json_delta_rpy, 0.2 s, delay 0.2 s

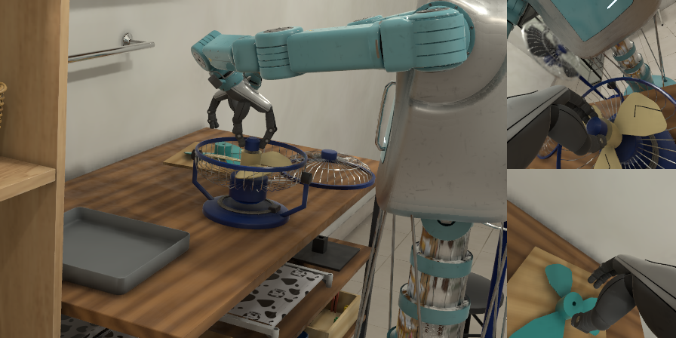R 644 -447 98, 0 0 -100, 94 -35 0, 60, tips 15 9 124, 21 84 126, 4 84 125. L 447 -61 172, 0 0 -100, 88 48 0, 29, tips 15 -25 124, 22 -68 125, 4 -68 125. Base. Camera -67 1688 642, 27 -92 -28, -95 -30 9

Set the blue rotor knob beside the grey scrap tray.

{"right": {"grip": 0.63}, "left": {"position": {"x": 0.2, "y": 0.3, "z": 0.8}, "rotation": {"roll": 0.3, "pitch": -0.1, "yaw": 21.9}, "grip": 0.12}}
